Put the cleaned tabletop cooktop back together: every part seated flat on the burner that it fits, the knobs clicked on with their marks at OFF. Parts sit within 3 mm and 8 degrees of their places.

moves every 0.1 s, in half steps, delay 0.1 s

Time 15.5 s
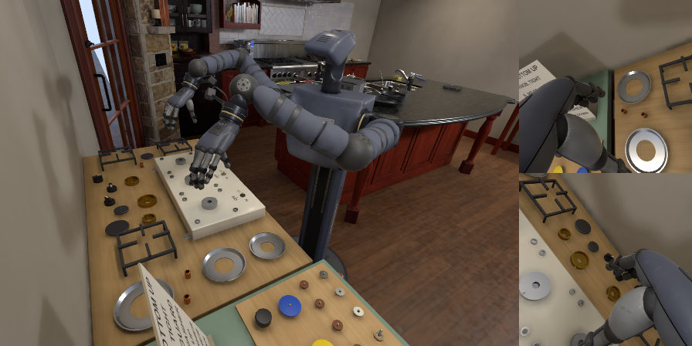C529 R429591508500600500439500421096t515488623i521606624m504606625r487607622l472604602e480540599 L473584401500600500561500579096t515512623i521394624m504394625r487393622l472396602e562566403

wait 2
Ri501500500r500489501l500498501
Ri502500500m501500500r500458494l502476507
Rm502500500r502436467l506446496
Rm502500500r503448447l507438468
Ri501500500r502475456l504461454
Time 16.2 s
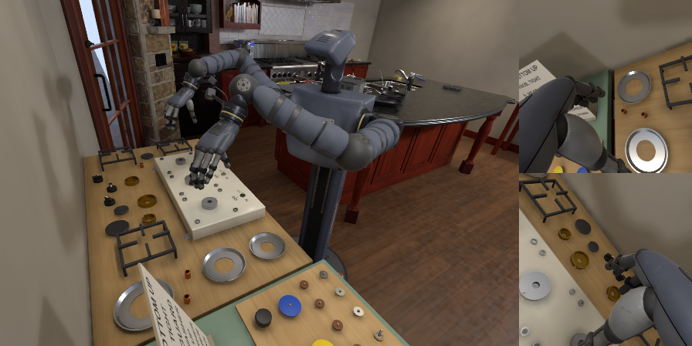C529 R429591508500600500439500421096t515488623i523605624m505606625r488551604l476564606e480540599 L473584401500600500561500579096t515512623i521394624m504394625r487393622l472396602e562566403

Rl502488462
hold
Rr500501495l501501494
Rr500500498l500500498
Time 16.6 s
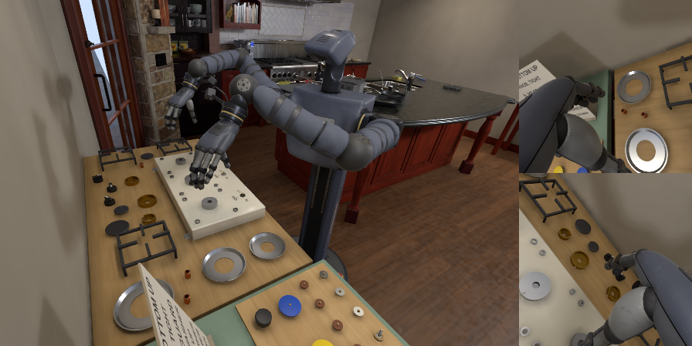C529 R429591508500600500439500421096t515488623i524605624m506606625r490539571l479539561e480540599 L473584401500600500561500579096t515512623i521394624m504394625r487393622l472396602e562566403

Rr500500498 Li501500500r500511501l500502501
Rr500500498 Li502500500m501500500r500542494l502524507
Rr500500498 Lm502500500r502564467l506554496
Rr500501499 Li502500500r503552448l507562468
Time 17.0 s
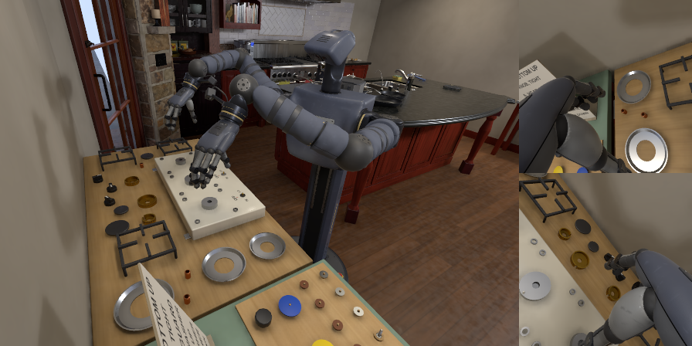C529 R429591508500600500439500421096t515488623i524605624m506606625r490539567l478539560e480540599 L473584401500600500561500579096t515512623i522395624m504394625r487421620l473410608e562566403

Rr500501499 Lr502524453l504539454
Ll502512462
hold
Lr500500498
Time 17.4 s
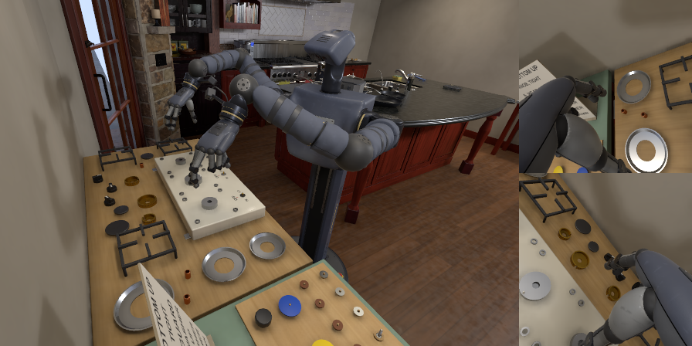C529 R429591508500600500439500421096t515488623i524605624m506606625r490540566l478539560e480540599 L473584401500600500561500579096t515512623i524395624m506394625r490460568l478461563e562566403

Re493516504 Lr500500498l500500498
Re482542511
R500500500e476558511
Re476560509
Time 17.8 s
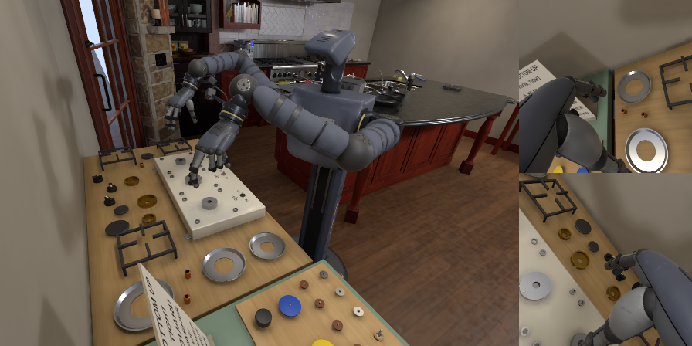C529 R429592508500600500439500421096t515488623i524605624m506606625r490540566l478539560e478544600 L474584401500600500561500579096t515512623i524395624m506394625r490460566l478461560e562566403

Re474560505
Re476558503
Re479550498 L502500499
Re480546495
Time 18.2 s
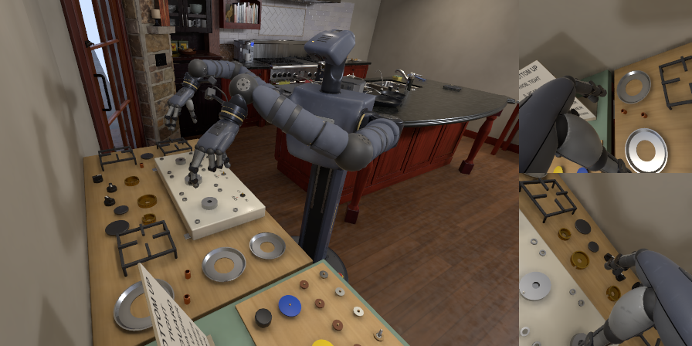C529 R429592508500600500439500421096t515488623i524605624m506606625r490540566l478539560e472559601 L473584401500600500561500579096t515512623i524395624m506394625r490460566l478461560e562566403

Re482542495
Re484538494
Re486536494
hold
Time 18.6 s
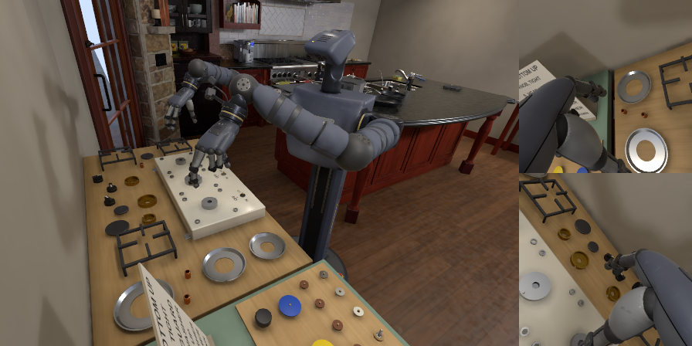C529 R429592508500600500439500421096t515488623i524605624m506606625r490540566l478539560e470565600 L473584401500600500561500579096t515512623i524395624m506394625r490460566l478461560e562566403

hold
hold
R509506487t500502501i500497501m500498500
R521514471502498499500t500510501i500487501m500490500
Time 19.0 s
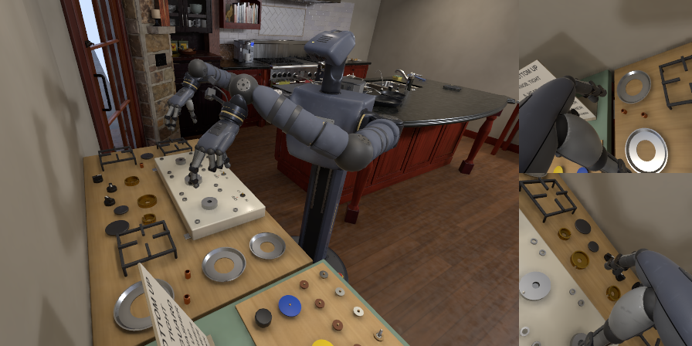C529 R429592508500600500439500421096t515488623i524605624m506606625r490540566l478539560e468568599 L474584401500600500561500579096t515512623i524395624m506394625r490460566l478461560e562566403

R538524450501494498500t500511501i500485501m500488500
R549534430503492497500t500513501i500488500m500488500
R556540420503492497500t500512500i500490500m500488500
R559542417504492499500t500512500i500489500m500488500
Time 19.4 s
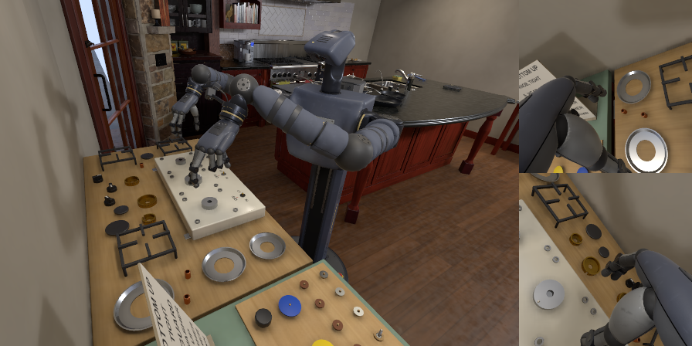C529 R436596498501600501442502419078t515499624i524590626m506595625r490540566l478539560e462569594 L474584401500600500561500579096t515512623i524395624m506394625r490460566l478461560e562566403

R559540417504492499500t500512500i500489500m500488500
R559540415503492497500t500512500i500489500m500488500e439534411
R559542415503492497500t500511500i500488500m500488500e445532403
R561542416501490498500t500509500i500488500m500488500
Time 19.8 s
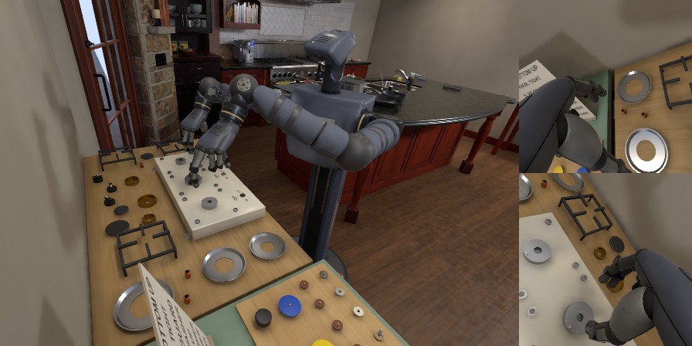C529 R449605481503600505447505415050t515514625i524578626m506580625r490540566l478539560e450576577 L473584401500600500561500579096t515512623i524395624m506394625r490460566l478461560e562566403

R561540416502490499500t500509500i500494500m500489500
R561540416504492499500t500508500i500496500m500495500
R559542417504492499500t500504500m500497500
R559542417503492497500t500500499
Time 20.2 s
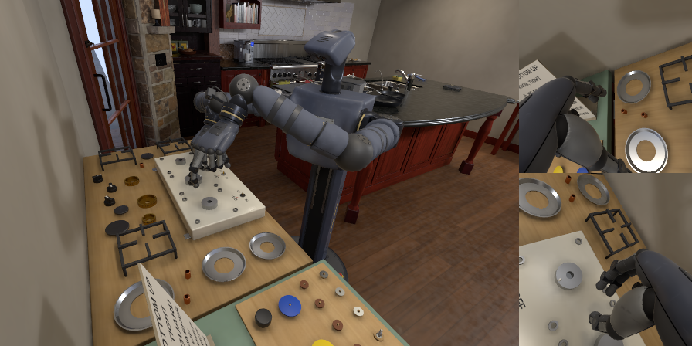C529 R464615461504600508453509412026t515526625i524567626m506567625r490540566l478539560e441586547 L473584401500600500561500579096t515512623i524395624m506394625r490460566l478461560e562566403

R559542417503492497500t500505499i500496499m500496499r500500499l501500499
R559542417504492499500t500502500i500499500m500499500r501500500l501500500
R559542417504492499500r500500501e514526396
R559540417502492499500r500500501e521522400
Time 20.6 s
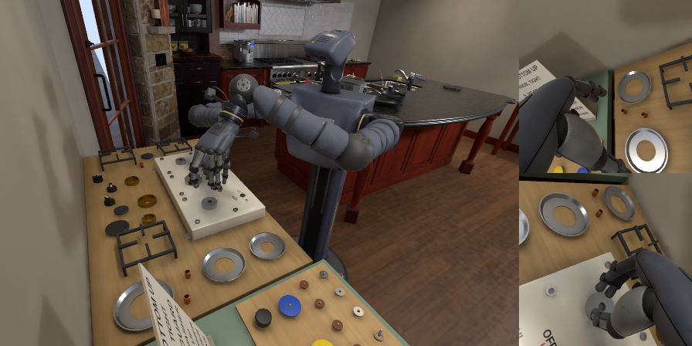C529 R475623445505599511458512410020t515529624i524564625m506564625r490540566l479539559e441591529 L473584401500600500561500579096t515512623i524395624m506394625r490460566l478461560e562566403

R559540417502490499500e527520405
R561542416503490497500
R559540417503492497500
R559542417502492499500
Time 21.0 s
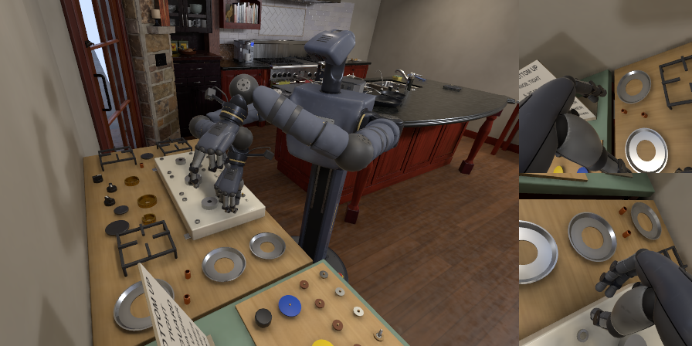C529 R490633425506599515465516408022t515528624i524565626m506565625r490540566l479539560e450597503 L473584401500600500561500579096t515512623i524395624m506394625r490460566l478461560e562566403

R559542417502492499500
R560540418502492499500
R558540419502492499500
R555538424502492499500e558506434
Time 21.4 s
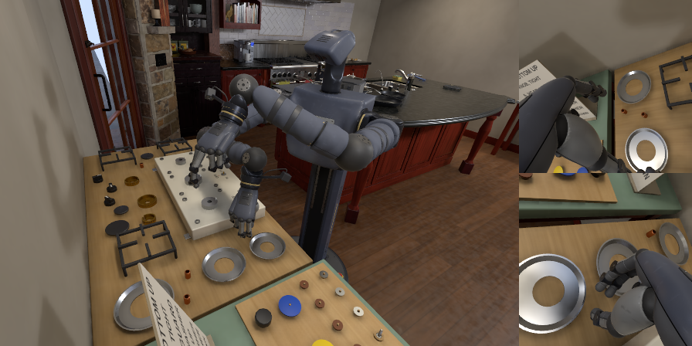C529 R501641410505598517470518406022t515528624i524565626m506565625r490540566l479539560e459600490 L474584401500600500561500579096t515512623i524395624m506394625r490460566l478461560e562566403

R542528442502494499500
R525516464
R510508483499498498500
hold
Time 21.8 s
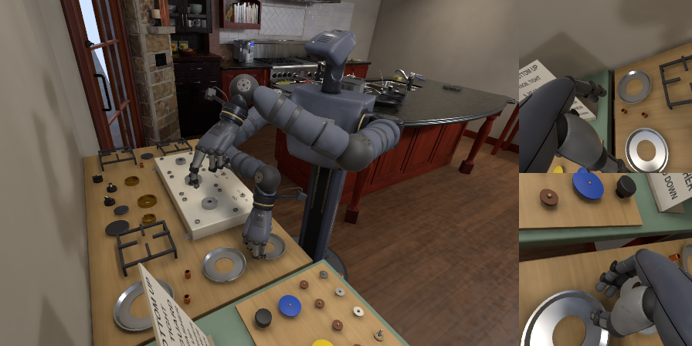C529 R510647397504598520474520405022t515528624i524565626m506565625r490540566l479539560e469601479 L474584401500600500561500579096t515512623i524395624m506394625r490460566l478461560e562566403

hold
hold
R502512501
R504526501498502501500t500505500i500495500m500496500
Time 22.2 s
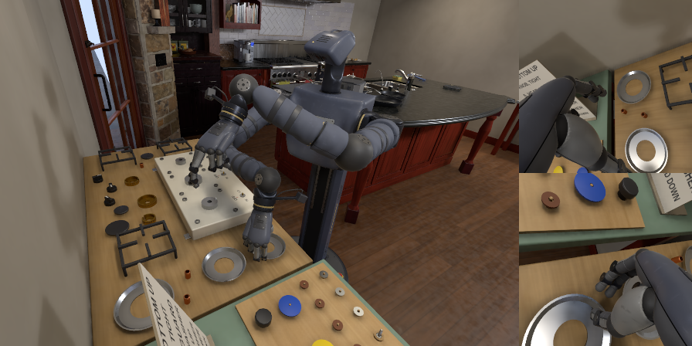C529 R510648397505598519475520405022t515528624i524565626m506565625r490540566l479539560e470602479 L473584401500600500561500579096t515512623i524395624m506394625r490460566l478461560e562566403

R504532499i500494500m500495500
R502528499t500505500i500494500m500495500
R501518502t500505500i500493500m500495500
Rt500505500i500493500m500495500
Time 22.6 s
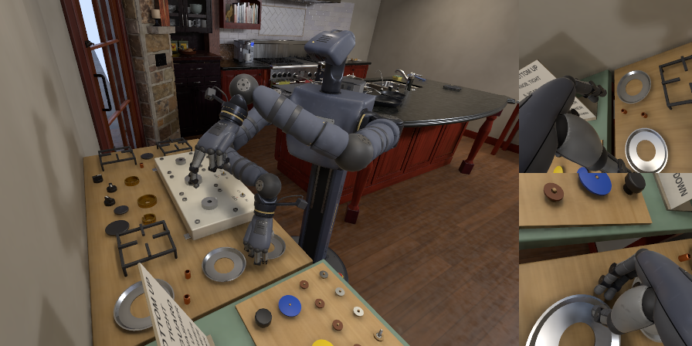C529 R511653397505598519474519405012t515533624i524560626m506561626r490540566l479539560e471605479 L473584401500600500561500579096t515512623i524395624m506394625r490460566l478461560e562566403

Rt500505500i500494500m500495500
Rt500505500i500495500m500494500
Ri500498500m500495500
Rt500504498i499496498m500499498r500500499
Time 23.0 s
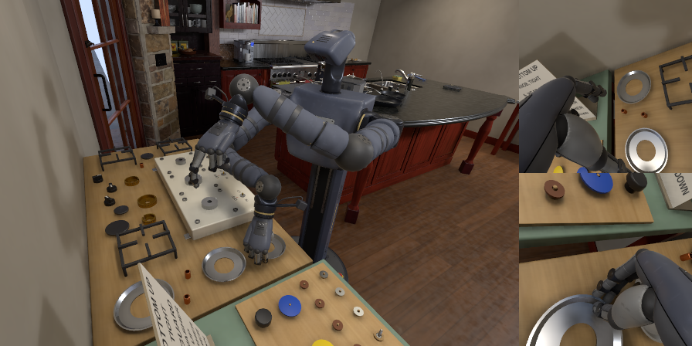C529 R511654397505598518474519405001t515537625i524553626m506555626r490540566l479539560e471605479 L474584401500600500561500579096t515512623i524395624m506394625r490460566l478461560e562566403

Rt501511495i498494497m500497497r500500497l500500498
R500502500t502517493i498491496m500495496l500500497e507516502
Rm500494497r500500497e516532504
Rr500500497l501500497e521542507
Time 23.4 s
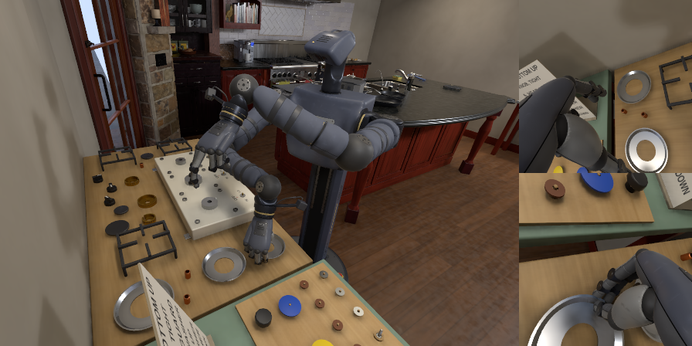C529 R511654397505598518474519405000t515539624i524552625m506553624r490540564l479539558e471606480 L474584401500600500561500579096t515512623i524395624m506394625r490460566l478461560e562566403

Rr500500497e520536505
Rr500500497l501501498
Rr500500497l500500498
hold
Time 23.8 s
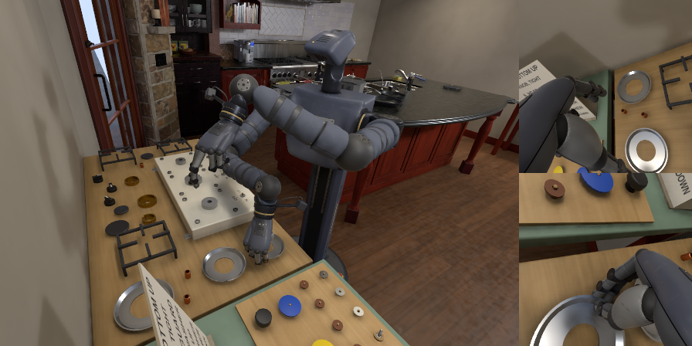C529 R511654397505598519474519405000t515539624i524551625m507553624r490540561l479539555e474613481 L474584401500600500561500579096t515512623i524395624m506394625r490460566l478461560e562566403

Rr500501497l500500498
hold
R501498502
R501492504494500502500i497491496r499501499l500501499
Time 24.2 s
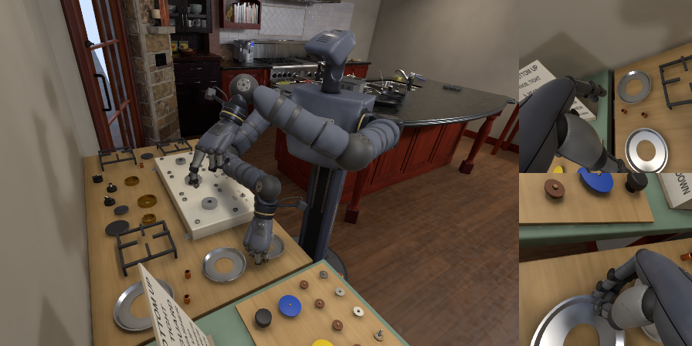C529 R511654397505598519474519405000t515539624i524551625m507553624r490541558l479540553e474613481 L474584401500600500561500579096t515512623i524395624m506394625r490460566l478461560e562566403

R502482506487500504500
R503468512477500507500
R505456519469500509500r500501499l500501499
R508450527465500510500
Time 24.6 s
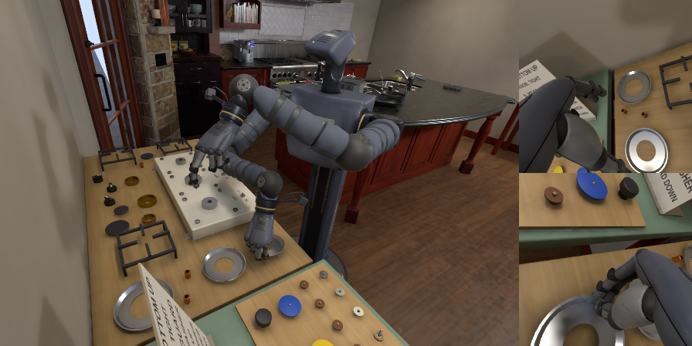C529 R511649398502600506474506404000t515539624i524551625m507553624r490541557l478541552e470614485 L474584401500600500561500579096t515512623i524395624m506394625r490460566l478461560e562566403

R509450533463500510500
R510454537463500510500
R512460540463500510500
R513464544462500511500
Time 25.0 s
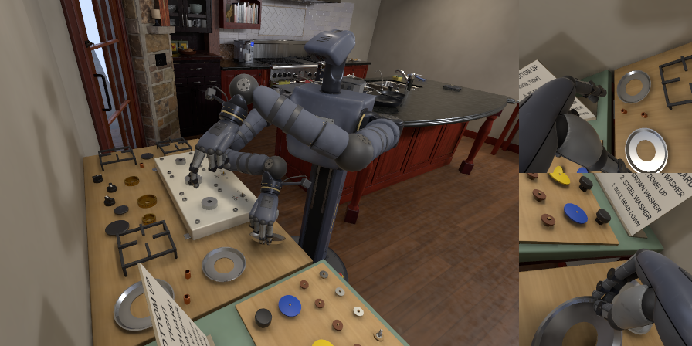C529 R513639404494598479474478406000t515539624i524551625m507553624r490542556l478541551e465617494 L474584401500600500561500579096t515512623i524395624m506394625r490460566l478461560e562566403

R513466546463500510500
R510458543471498508500
R499448540479496506500e477490527
R474436539488490503500e455464538
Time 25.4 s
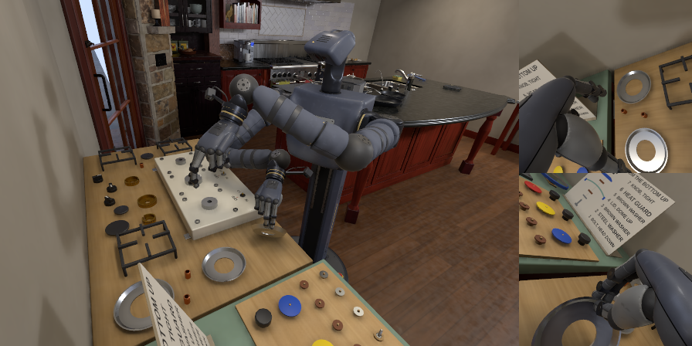C529 R515631412489590458477456413000t515539624i524550625m507553624r490542556l478541551e463620500 L473584401500600500561500579096t515512623i524395624m506394625r490460566l478461560e562566403

R450430543496482501500t503516494i498493497r500501499e437446564
R430438553500476500500e429434599
R422452562502472499500
R418468569502470499500
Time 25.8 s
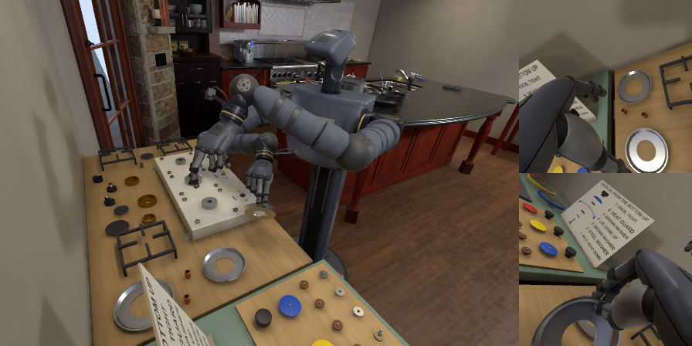C529 R506618421493587452488451414000t515539624i524551625m507553624r490543556l478541551e450610514 L474584401500600500561500579096t515512623i524395624m506394625r490460566l478461560e562566403

R419480575500470500500
R421486579500470500500
R429488579502470499500
R443490568501476498500
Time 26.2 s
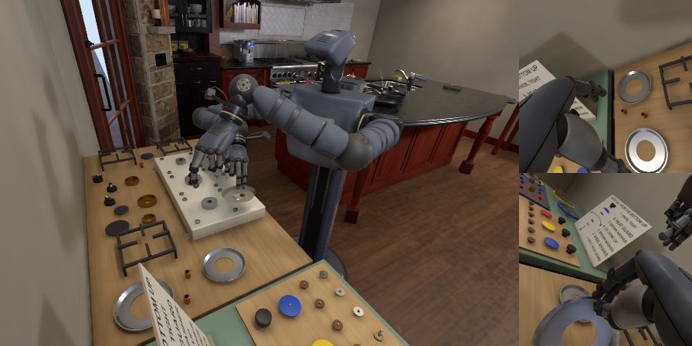C529 R489613436503588452507452413000t515539624i524551625m507553624r490543556l478541551e442594548 L473584401500600500561500579096t515512623i524395624m506394625r490460566l478461560e562566403

R452492557499480498500
R459496553500482500500
R459496553500482500500
R461496553502482499500
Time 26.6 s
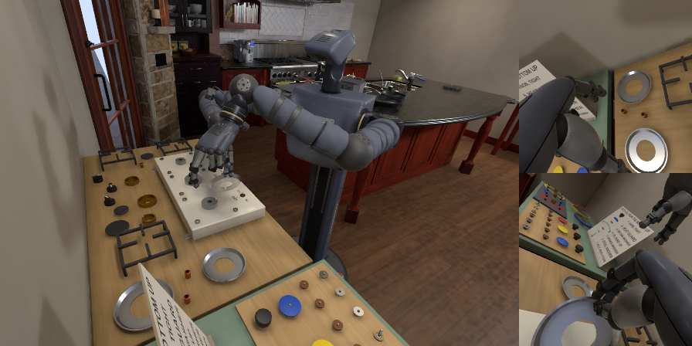C529 R477611451511588453522452415000t515539624i524551625m507553624r490543556l478541551e448580573 L474584401500600500561500579096t515512623i524395624m506394625r490460566l478461560e562566403

R463494552502482499500
R459496560502480499500
R450494572500474500500
R443490583500470500500
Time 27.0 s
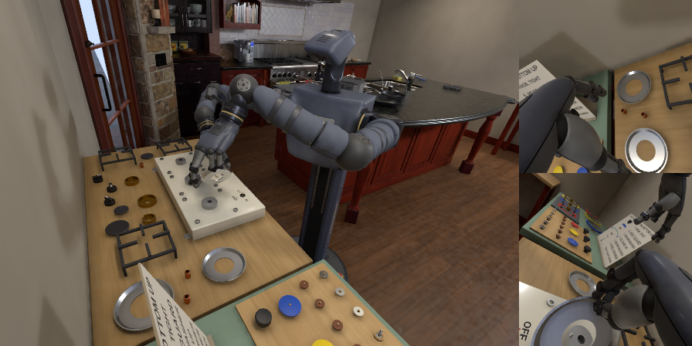C529 R469610461517588456531453418000t515539624i524551625m507553624r490543556l478541551e452577581 L473584401500600500561500579096t515512623i524395624m506394625r490460566l478461560e562566403

R441488585498470499500
R449492575499474498500
R465496552500480500500
R480498531502488499500t504517493m499495498
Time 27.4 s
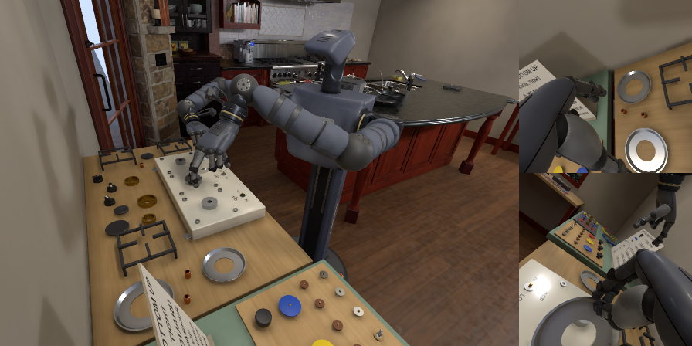C529 R457608479525587458546451426000t515539624i524551625m507553624r490543556l478541551e457572588 L473584401500600500561500579096t515512623i524395624m506394625r490460566l478461560e562566403

hold
hold
hold
hold
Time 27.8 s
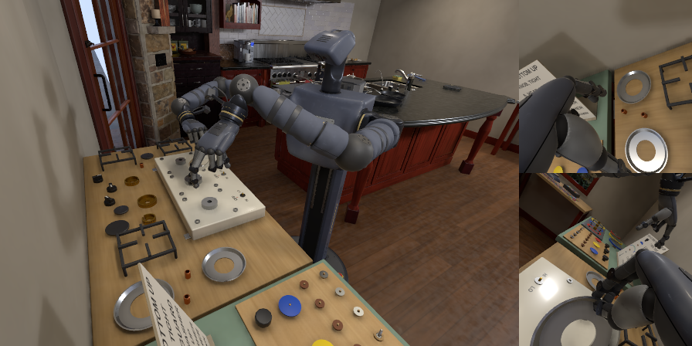C529 R454608482528587460550452428000t516539624i524551625m506553624r490543556l478541551e457572589 L473584401500600500561500579096t515512623i524395624m506394625r490460566l478461560e562566403

B501500497
B504500486
B509500469
R497500503 L496500501 B515499452
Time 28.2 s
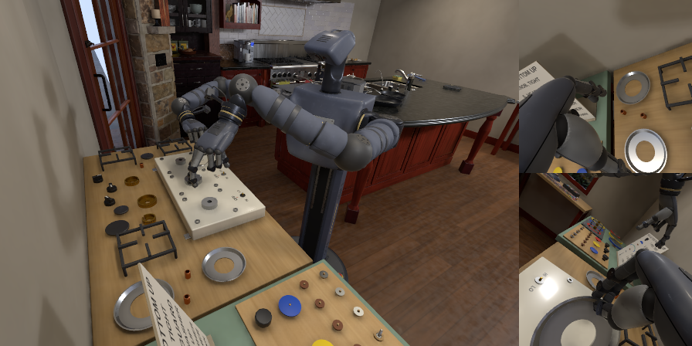C529 R454608484527588460549452427000t516539624i524551625m506553625r490543556l478541551e458572590 L472583402500600500562500579096t515512623i524395624m506394625r490460566l478461560e560566403

B519499440
L495502504 B521499433
L499500502 B521499431
R502498501 B520499432
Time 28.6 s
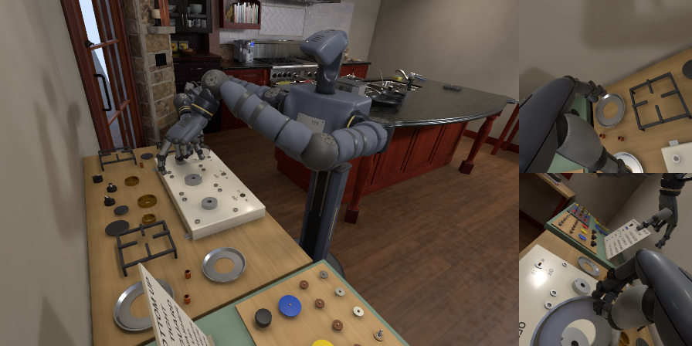C529 R445608499520588456536452420000t516539624i524551625m506553625r490543556l478541551e467572603 L449584416500600500574500567096t515512623i524395624m506394625r490460566l478461560e536566402

B518499439
B515499451
B511499466
R503498495 L503500495 B506500483
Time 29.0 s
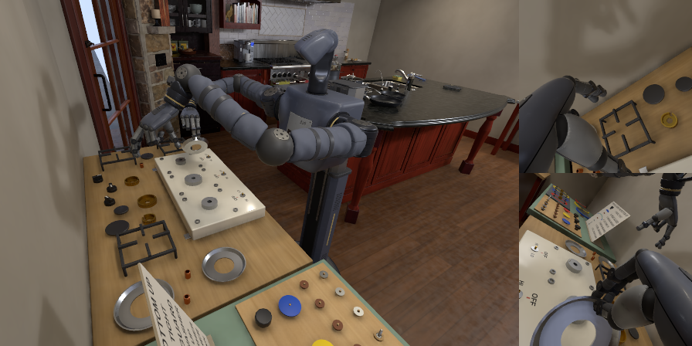C529 R439608518512588453521452415000t516539624i524551625m506553625r490543556l478541551e479572616 L427584435500600500585500553096t515512623i524395624m506394625r490460566l478461560e511566405

B507500491
B518500485
R499500498 B535499470
B548498458
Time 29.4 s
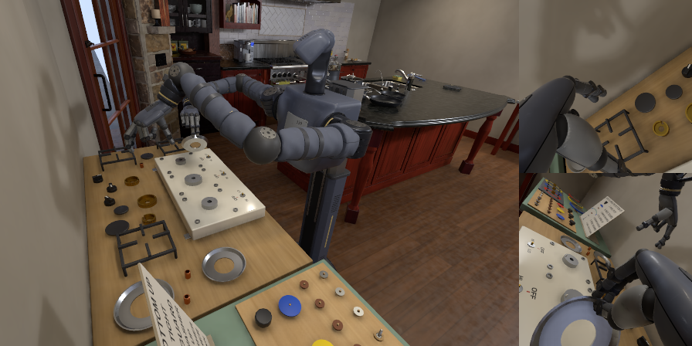C529 R437607521509588453518452414000t516539624i524551625m506553625r490543556l478541551e480572617 L422583439499600500587501549096t515512623i524395624m506394625r490460566l478461560e502566406

R485508500 B554498453
L492504502 B553498455
B545498461
B532499471
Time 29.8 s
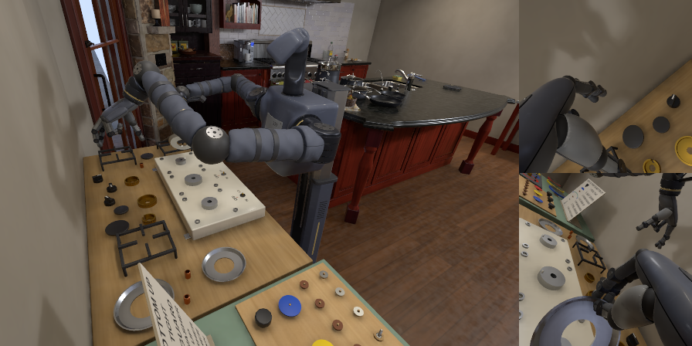C529 R418609528504588452506452413000t516539624i524551625m506553625r490543556l478541551e477572618 L393584448501600500593499537096t515512623i524395624m506394625r490460566l478461560e471566405

R509494502501500502500 L510494499 B516499486
R506496498
L509496495
R506496498
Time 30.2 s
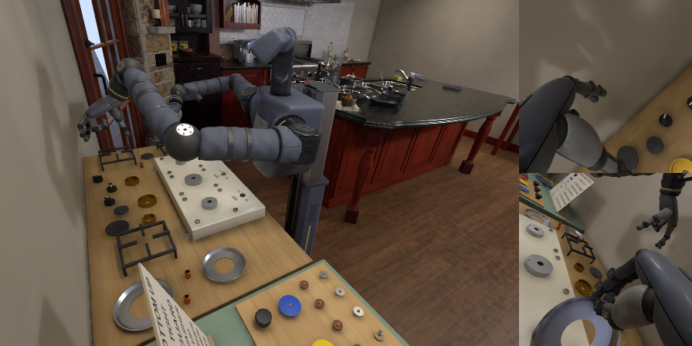C529 R413609532501588452501452412000t516539624i524551625m506553625r490543556l478541551e475572618 L383584454500600500595500532096t515512623i524395624m506394625r490460566l478461560e457566406

hold
hold
hold
hold
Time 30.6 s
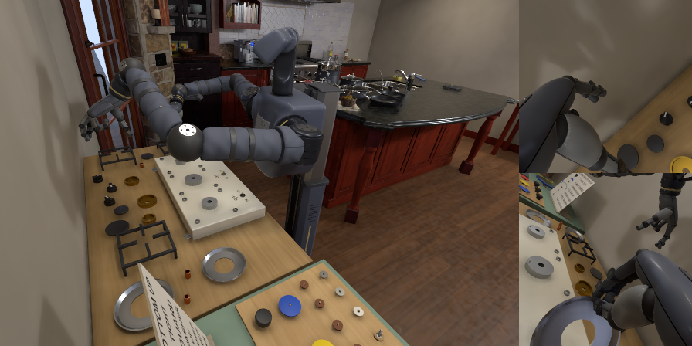C529 R413608532501588452501452412000t516539624i524551625m506553625r490543556l478541551e475572618 L384584454500600500595500532096t515512623i524395624m506394625r490460566l478461560e458566406

hold
hold
hold
R503512497500490500500 L504508486500498500500t500494501i500510501m500507500 B500500500
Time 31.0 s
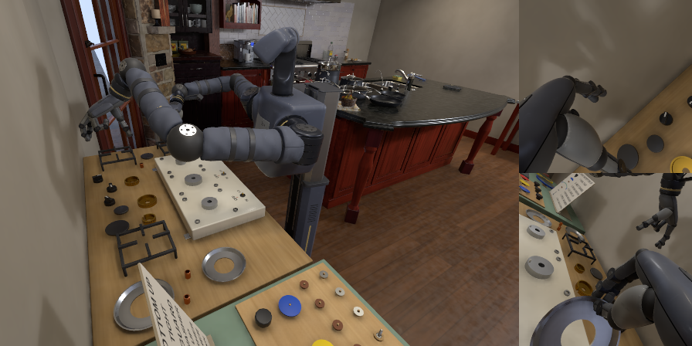C529 R413608532501588452501452412000t516539624i524551625m506553625r490543556l478541551e475572618 L384584454500600500595500532096t515512623i524395624m506394625r490460566l478461560e458566406

R507524494500478500500i497492497m500496499 L512516470499494498500t500488501i500515501m500512500
R509544489500468500500 L520530445501490498500t500488501i500514500m500512500
R512558484504464501500 L526544424503486495500t500487500i500511500m500512500e528512432
R513554471515476502500 L531550412503484495500t500488500i500512500m500512500e536512423
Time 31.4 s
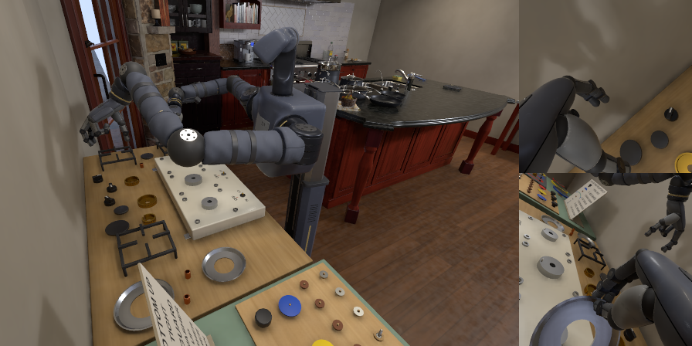C529 R415613531507588452514452413000t516540624i523551625m506553625r490543556l478541551e470575616 L386587448501600500593499536080t515502624i524409625m506404625r490460566l478461560e459569401

R513542459528490504500 L534550409503484495500t500487500i500513500m500512500e539520426
R515534452536498509500 L536552409503484495500t500487500i500512500m500512500
R513534451537500512500 L536550409501482496500t500489500i500512500m500512500
R512536453536502510500 L534552409501482496500t500490500i500511500m500512500
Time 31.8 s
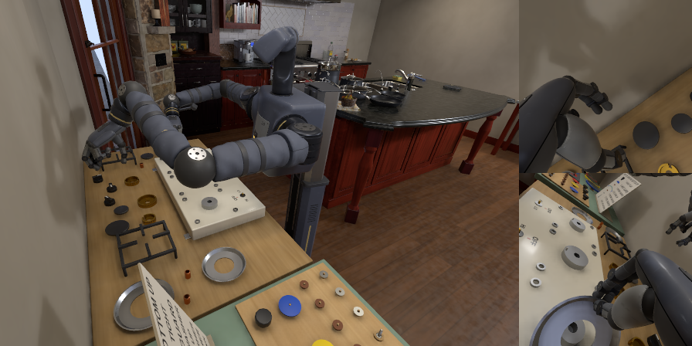C529 R418624524509595469525468409000t516540624i523551625m507553625r490543556l478541551e461579612 L393598429504600503589496546051t515487624i524423625m506419625r490460566l478461560e468573385

R509536460534502509500t503516494m499495497 L532552410503484495500t500491500i500505500m500512500
R507528473525500507500 L532552410503484495500t500491500i500504500m500505500
R506516484516500506500 L534552409503482495500t500497500m500505500
R504508493 L534550409503482495500t500496500e559522452
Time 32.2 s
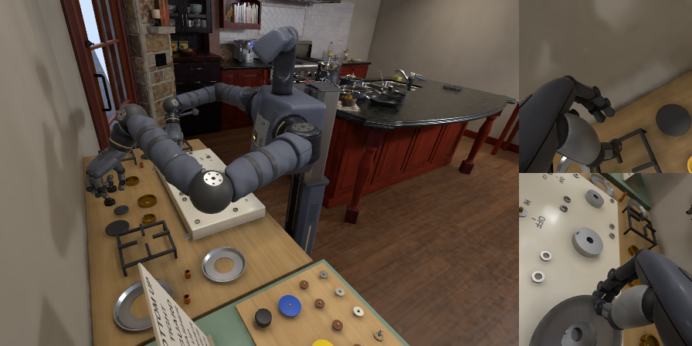C529 R420632516502600494526493404000t516540624i523552626m506553625r490543556l478541551e453583607 L402611407507600505581492558027t515474624i524433626m506432625r490460566l478461560e482583370

R501502498 L532550410501484498500t500497499i500502499m500503499e558516456
L532552410501484498500t501490498i499506499m500505498r500500498l501500498e559516460
L534552409503484497500t500499500i499500500m501500500r501500500l501500500
L534552409503482495500i500499501r500500501
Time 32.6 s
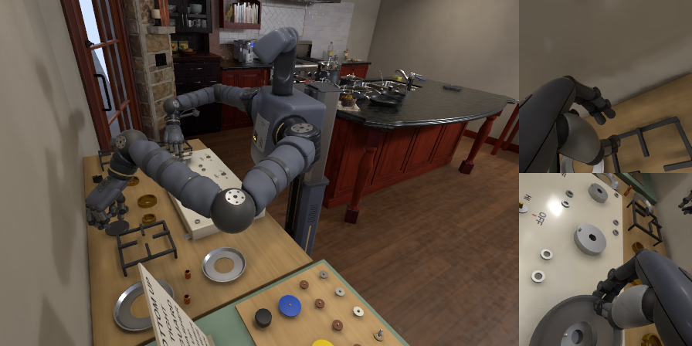C529 R420632516501600496526495404000t516540624i523552626m506553625r490543556l478541551e452584606 L408620390508599507574489567019t515470624i524436625m506436625r490460566l478461560e492585363

L534550409503482495500r500500501
L532552410503484497500m500499500
L534552409503484497500
L534552409503482497500
